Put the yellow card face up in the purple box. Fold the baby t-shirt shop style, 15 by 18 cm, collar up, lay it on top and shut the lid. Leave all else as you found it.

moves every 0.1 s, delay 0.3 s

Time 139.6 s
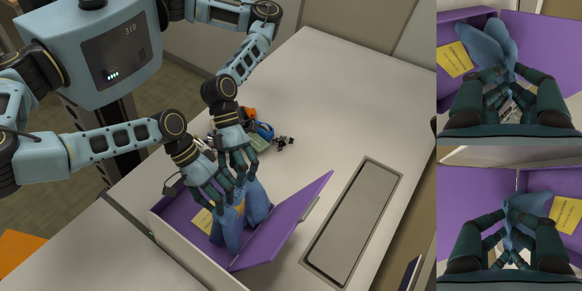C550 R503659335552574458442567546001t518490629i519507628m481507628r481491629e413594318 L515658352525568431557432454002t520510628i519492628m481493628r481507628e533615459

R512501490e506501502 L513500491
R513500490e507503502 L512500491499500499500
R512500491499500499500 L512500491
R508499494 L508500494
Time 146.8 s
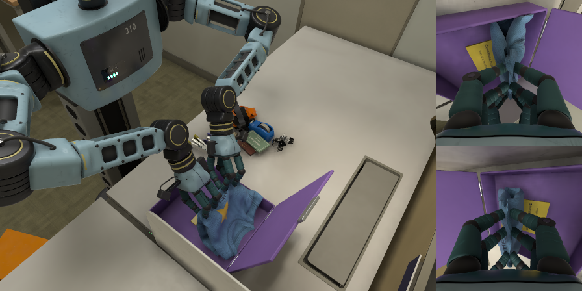C550 R493673341536587465432550554001t518490629i519507628m481508628r481491629e416597319 L506672359509578438567449445002t520510628i519492629m481493628r481507628e533620462

R507484490494502497500 L506485491494502497500
R506485490494502497500 L507485491494502497500
R507485491494502497500 L507485491494502497500
R507485491495502497500 L507485491494502497500
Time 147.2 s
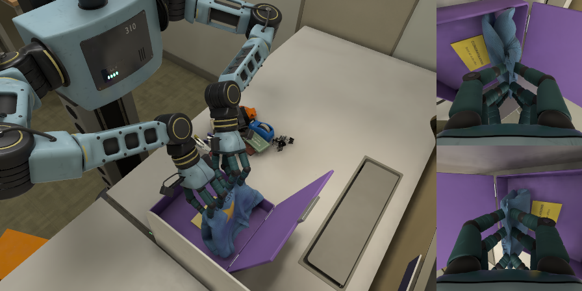C550 R497667338538583458435556552001t518490629i519507628m481508628r481491629e417594320 L509666355510574433564444448002t520510628i519492629m481493628r481507628e533619462

R507486491495502497500 L506485491494502497500
R505490490495501497500 L505489491495502497500
R504494490496501497500 L504493491496501497500
R503497490496501498500 L503497491497501498500
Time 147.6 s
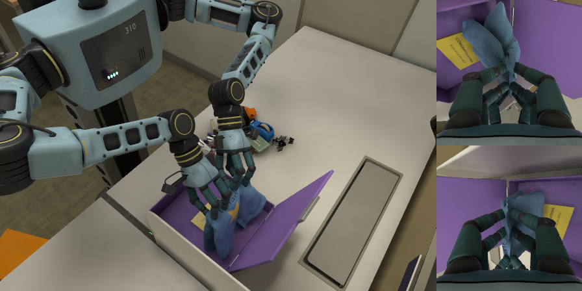C550 R499662334539579452438561550001t518490629i519507628m481508628r481491629e418592321 L512661352511569428561438450002t520510628i519492629m481493628r481507628e533617462

R503498490497502498500 L503498491497501498500
R503499490497502499500 L503498491497501499500
R504499490497502498500 L503498491497501499500
R506500491 L505500492497501499500
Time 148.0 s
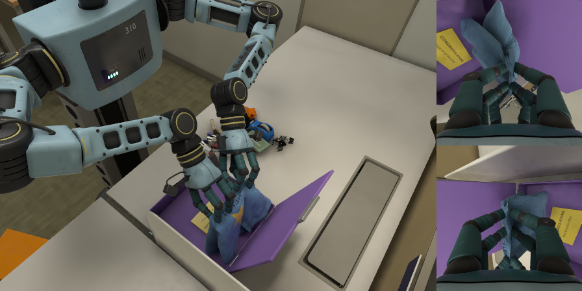C550 R501660331541575448441565547001t518490629i519507628m481508628r481491629e418592321 L514659348512565425559434452002t520510628i519492629m481493628r481507628e533617461

R508501491498500499500 L508501492
R509502492e506500503 L510502492
R510502492499500499500 L511502492499500499500
R510502492 L510502492
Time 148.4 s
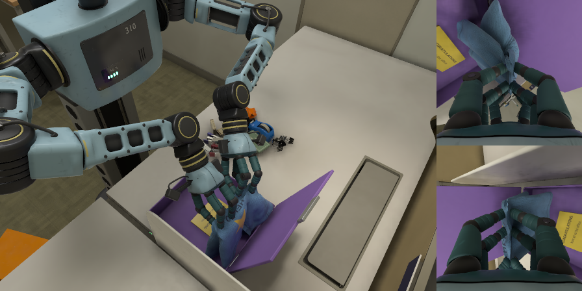C550 R503659327541573445443568546001t518490629i519507628m481508628r481491629e419592321 L515658345512562423557432454002t520510628i519492629m481493628r481507628e533618460

R510502492499500499500 L510501493499500498500
R507502494499500499500 L507501495
Le500497498
hold
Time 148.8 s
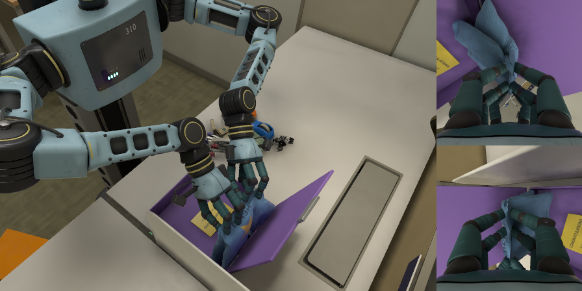C550 R506660324542572444443569546001t518490629i519507628m481507628r481491629e420593322 L519659342512562422557431454002t520510628i519492629m481493628r481507628e532618458

hold
R499499501
hold
hold
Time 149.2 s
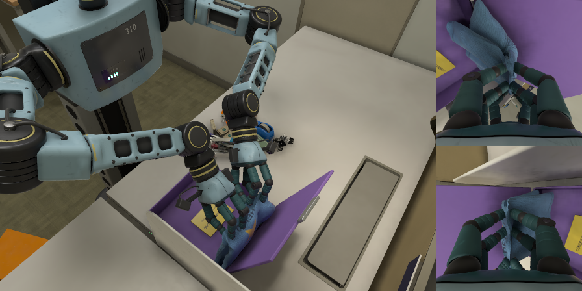C550 R508661322542571444444569545001t518490629i519507628m481507628r481491629e421593322 L521660340513561422556430455002t520510628i519492629m481493628r481507628e532618457

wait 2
R500502500 L500501501
R501504499 L501504500
R502506499 L502506500
R502507500 L502507500
R498506502501500500500 L498506503500501501500
R494506505501500501500 L494505506501500502500
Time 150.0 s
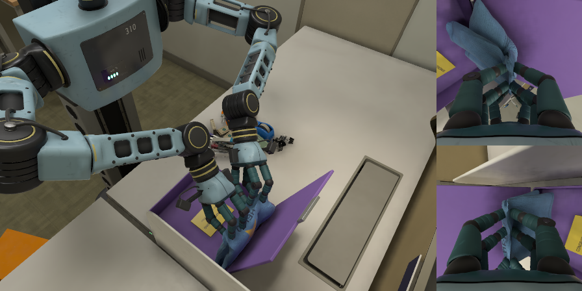C550 R509662322542571444444569545001t518490629i519507628m481507628r481491629e422594322 L521660340513561422556430455002t520510628i519492629m481493628r481507628e532618457

R490505507501500502500 L491504508501500502500
R489505509502500502500 L489504509502500502500
R488505509502500503500 L489506510502500502500
R488506510502500503500 L488507511502500503500
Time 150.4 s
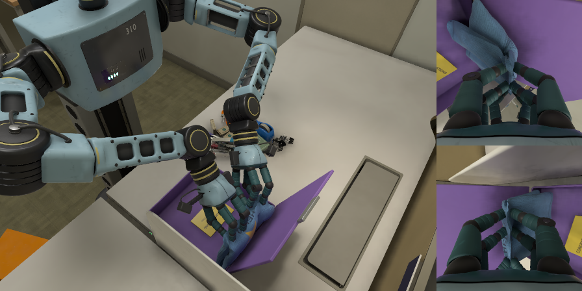C550 R509664322542572444443569546001t518490629i519507628m481507628r481491629e422595322 L521663340512561422556431454002t520510628i519492629m481493628r481507628e532619457

R487507510502500503500 L487507511502500503500
R487507510502500503500 L487506511502500503500
R486507511502500503500e500500500 L486506511503501503500
R486507511503501503500e500499500 L487507511503501503500
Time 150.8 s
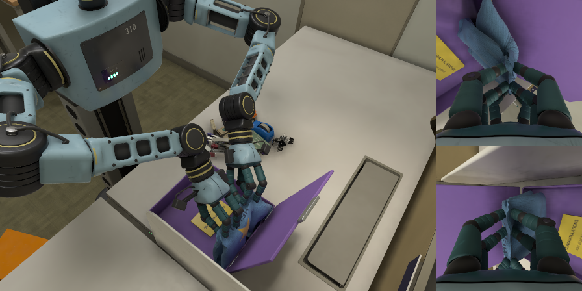C550 R505666326540574446441566547001t518490629i519507628m481508628r481491629e421595321 L517665343510563423558434453002t520510628i519492629m481493628r481507628e532620459

R487508510503501503500 L487507510503500503500
R488508509503500503500 L489508510503500503500
R489509508502500504500 L489508509503500503500
R489509509502500504500 L489508509502500503500
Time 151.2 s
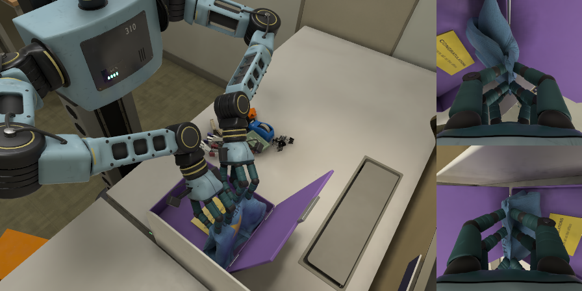C550 R500669329537577448439563549001t518490629i519507628m481508628r481491629e420595321 L513667347508566425560437451002t520510628i519492629m481493628r481507628e532621460

R489509509503500504500 L489508509502500503500e500501501
R488509509503500503500 L489508510503500504500
R488509509503500503500 L489508509503501504500
R488509509503500503500 L489509509503501504500
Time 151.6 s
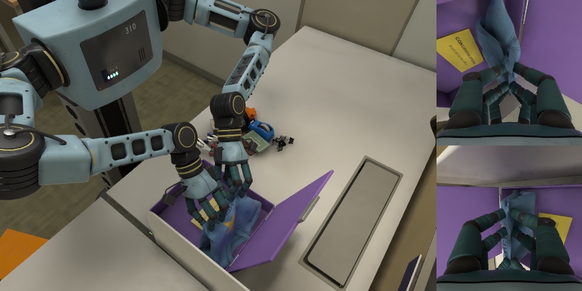C550 R497672332534580450437558551001t518490629i519507628m481508628r481491629e420596321 L509671350506569428563441449002t520510628i519492629m481493628r481507628e532623461

R489509509503500504500 L489510509503500503500
R489510509503500504500 L488510510503500504500
R489511509503500504500 L488510510503500504500
R488511509503500504500 L489510510503500504500
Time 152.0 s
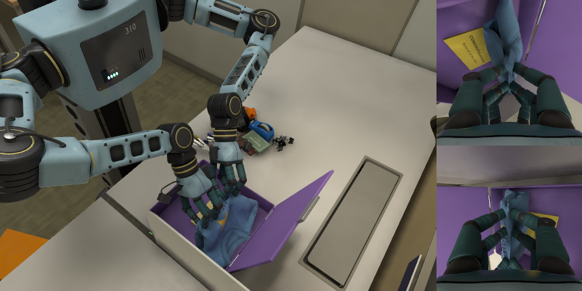C550 R493675335531583453434554552001t518490629i519507628m481508628r481491629e419597320 L505674353502571430565446447002t520510628i519492629m481493628r481507628e532623462

R488511509503501504500 L489511510503500504500
R488511509503501504500 L489511510503500504500
R488511509503500504500 L489511510503500504500i500535473
R488511509503500504500e501502500 L489510509503500504500
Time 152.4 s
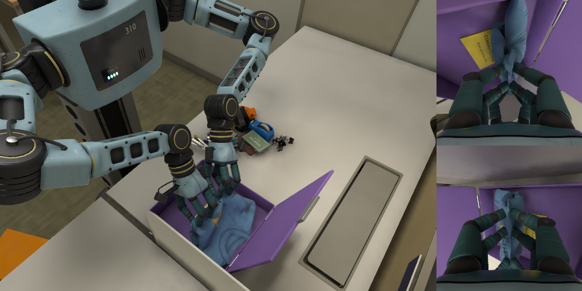C550 R489679338527586456432549554001t518490629i519507628m481508628r481491629e419599320 L502677356499574432568451445002t519510628i519492629m481493628r481507628e532625463

R489510508504500505500 L490510508504501504500
R491509508504500505500 L491509508504501505500
R492509507504500505500 L492509507504500505500
R492509507504500505500 L492508507504500505500e500499498
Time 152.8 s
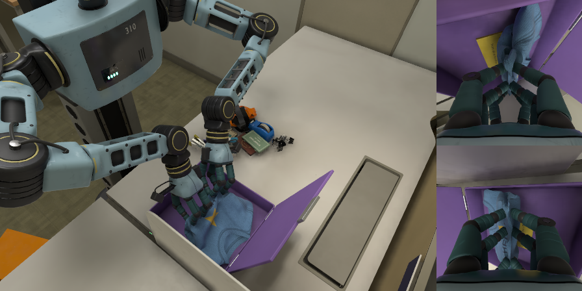C550 R485683341523589460430544556001t518490629i519507628m481508628r481491629e419600320 L498682359496576435570456444002t519509628i519492629m481493628r481507628e531627463

R492509506504500505500 L492508507504500505500
R491509506504500506500 L492508507504500505500
R491509506504500506500 L492509507504500505500
R492509507504500505500 L493509506504500505500
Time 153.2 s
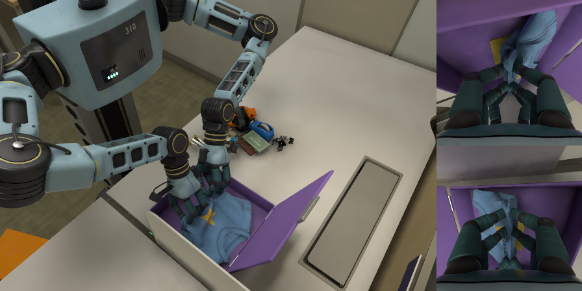C550 R482686344518592464428537558001t518490628i519507628m481508628r481491629e420601320 L495685361491579439572463442002t519509628i519491629m481493628r481507628e531628463

R494506505 L495506505m500534474
hold
hold
L499499501r500466475
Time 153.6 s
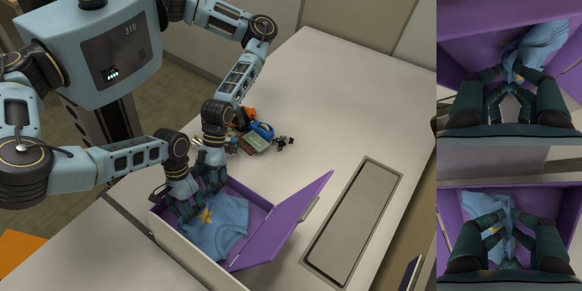C550 R479690346512594468425529560001t518490628i519508628m481508628r481491629e420603320 L492688363487581443574470440002t519509628i519491629m481493628r481507628e531628463

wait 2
R498503502501500502500 L498502502501500502500
R496506504502500504500 L496505504503500503500
R494508505503500505500 L494508505504500504500
R493509505504500505500 L494508505504501505500
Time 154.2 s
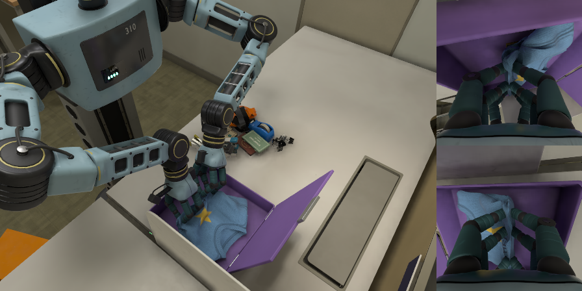C550 R479690346511595470425528560001t518490628i519508628m481508628r481491629e420603320 L492689364485581444575472440002t519509628i519491629m481493628r481507628e531628463

R494508504 L494508505
R494508504503500503500 L495507504502500503500
R495507504 L495507504502500503500
R496507503502500502500 L496506504
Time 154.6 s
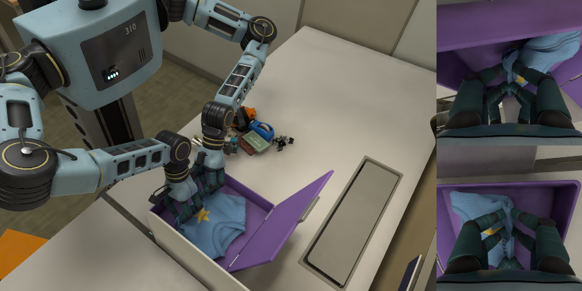C550 R477693348506596472424522561001t518490628i519508628m481508628r481491628e421605320 L490691365482583447576477439002t519509628i519491629m481493628r481507628e530629463

R497505502 L497504503
L498502502501500501500
hold
hold
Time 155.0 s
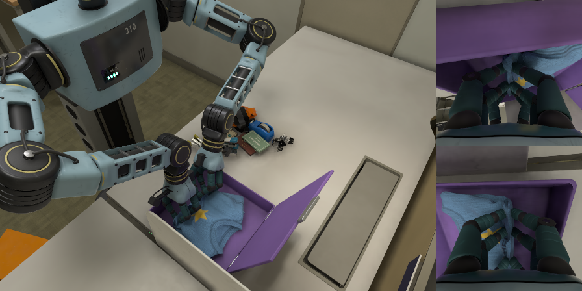C550 R475696349504597475423519561001t518490628i519508628m481508628r481491628e421606320 L489694366479583449576481438002t519509628i519491629m481493628r481507628e530630463

hold
R499499501500500501500m500466474
R499499500501500502500t501518491i500473482m500473482r500528482 L500499501501500502500t500482491i500529481m500527482r500473483
R499499500502500503500t501506498i500490495m500490495r500511495 L500499501502500502500t500495498i500512494m500510495r500491495
